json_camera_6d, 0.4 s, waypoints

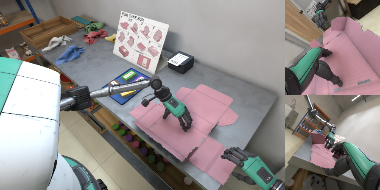R 322 258 653, -30 15 94, -49 -87 -2, 62, tips 15 8 124, 21 85 125, 4 86 125, -12 86 122, -28 88 110. L 153 131 834, 13 70 70, -77 -37 52, 96, tips 15 13 123, 21 -104 125, 3 -105 124, -13 -107 122, -28 -105 102. Base. Camera 1510, -10 -70 -71
{"right": {"position": [0.322, 0.258, 0.653], "rotation": [-0.818, 0.468, -0.336, -0.490, -0.871, -0.020], "gripper": 0.062, "thumb": [0.015, 0.008, 0.124], "index": [0.021, 0.085, 0.125], "middle": [0.004, 0.086, 0.125], "ring": [-0.012, 0.086, 0.122], "little": [-0.028, 0.088, 0.110]}, "left": {"position": [0.153, 0.131, 0.834], "rotation": [-0.630, 0.605, -0.487, -0.765, -0.374, 0.524], "gripper": 0.096, "thumb": [0.015, 0.013, 0.123], "index": [0.021, -0.104, 0.125], "middle": [0.003, -0.105, 0.124], "ring": [-0.013, -0.107, 0.122], "little": [-0.028, -0.105, 0.102]}, "base": [0.000, 0.000, 0.000]}

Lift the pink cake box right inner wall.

{"right": {"position": [0.314, 0.245, 0.655], "rotation": [-0.819, 0.465, -0.338, -0.488, -0.873, -0.019], "gripper": 0.062, "thumb": [0.015, 0.008, 0.124], "index": [0.021, 0.085, 0.125], "middle": [0.004, 0.085, 0.125], "ring": [-0.012, 0.086, 0.122], "little": [-0.028, 0.088, 0.110]}, "left": {"position": [0.152, 0.144, 0.848], "rotation": [-0.633, 0.591, -0.500, -0.768, -0.399, 0.501], "gripper": 0.096, "thumb": [0.015, 0.011, 0.123], "index": [0.021, -0.105, 0.124], "middle": [0.004, -0.106, 0.126], "ring": [-0.013, -0.107, 0.122], "little": [-0.028, -0.105, 0.102]}, "base": [0.000, 0.000, 0.000]}
